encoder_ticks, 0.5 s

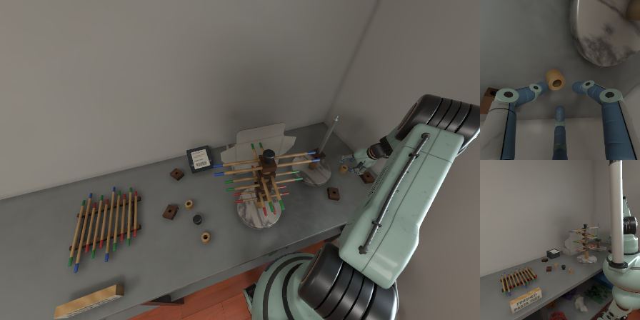R joints 63 56 82 41 35 -89, 348 -540 63, 37 -4 -93, 92 -11 37, 45, tips 0 -31 147, 27 16 146, -26 15 146. Torso joints 319. Base. Head -22 50. Camera 39 181 766, 59 -24 -77, -38 -93 0
2768,2686,2976,2513,2444,1037,45,0,-31,147,27,16,146,-26,15,146,319,0,0,2048,1796,2620

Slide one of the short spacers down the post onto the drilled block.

2764,2696,2980,2527,2430,1023,46,0,-31,147,27,16,147,-27,16,146,319,0,0,2048,1797,2620
